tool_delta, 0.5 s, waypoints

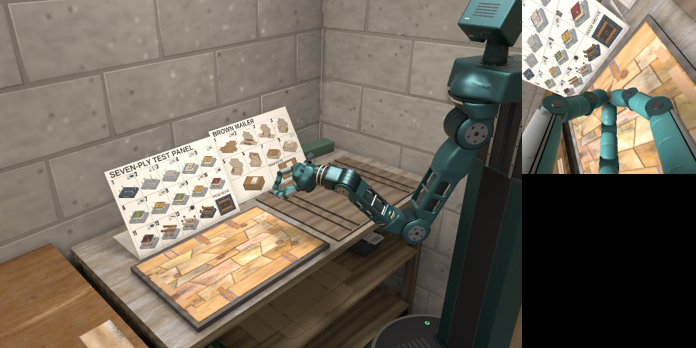R 34 692 1296, -74 58 35, 46 81 -36, 3, tips 0 -11 152, 8 5 152, -8 5 152. Base. Camera 867, -1 44 90, 100 3 0

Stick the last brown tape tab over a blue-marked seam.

R501500501500500500498t500501499i499500500m501500500 B500500647
